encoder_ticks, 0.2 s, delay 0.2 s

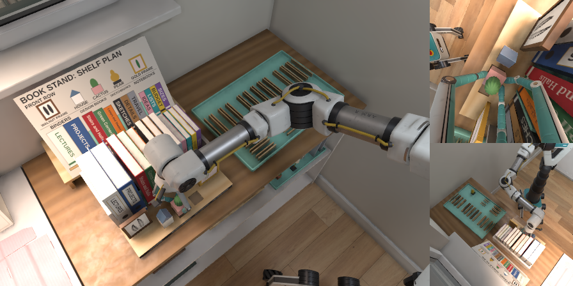R joints 63 37 -72 87 68 -89 87, 639 -220 66, 1 0 -100, 76 -65 0, 32, tips 0 -43 200, 9 7 200, -10 7 200. Torso joints 404. Base. Camera 456 120 1007, 9 -51 -85, -99 -17 0
2770,2469,1233,3039,2821,1030,3038,32,0,-43,200,9,7,200,-10,7,200,404,0,0,2048

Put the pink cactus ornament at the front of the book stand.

2770,2466,1231,3035,2818,1028,3038,17,0,-27,198,2,-5,196,-4,-4,196,404,0,0,2048
